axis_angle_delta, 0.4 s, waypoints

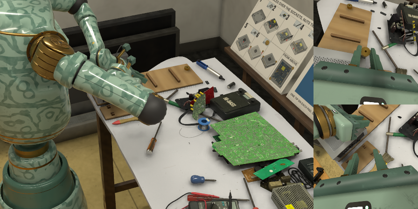R 395 -3 118, 44 57 -69, 79 -61 1, 40. L 493 111 80, 80 -4 -60, -5 -100 0, 23. Base. Camera -200 -1526 1159, 35 75 -56, 91 -42 0

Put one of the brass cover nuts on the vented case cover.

right position: 0.0 0.0 0.0
left position: -0.9 -0.1 -0.8; rotation: -0.19 0.91 0.38 0.6; gripper: 0.0
base: 0.0 0.1 0.0
